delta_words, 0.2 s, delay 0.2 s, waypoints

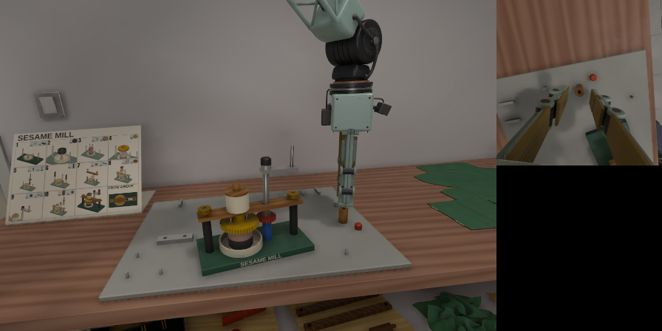R 225 277 620, 0 100 0, -24 0 -97, 45. Base. Camera 372, -2 30 95, 100 6 0

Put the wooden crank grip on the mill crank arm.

R down 9 tipaway 0 B500499500
